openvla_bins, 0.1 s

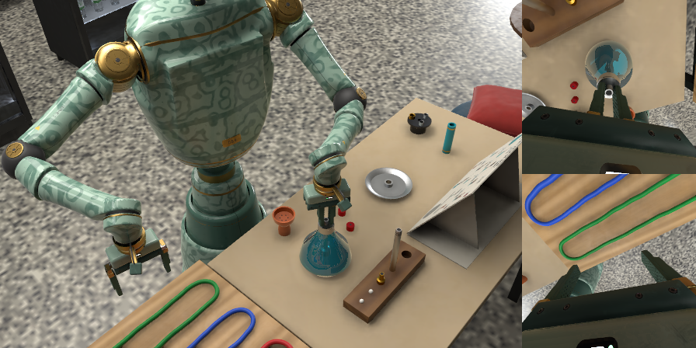R -276 243 1254, 6 74 67, -85 38 -35, 110. L 172 122 1419, 6 74 67, -98 18 -10, 15. Base. Camera 1213, -6 -74 -67

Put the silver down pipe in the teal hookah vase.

128 128 128 128 128 128 255 128 128 129 128 128 128 79 128 128 128
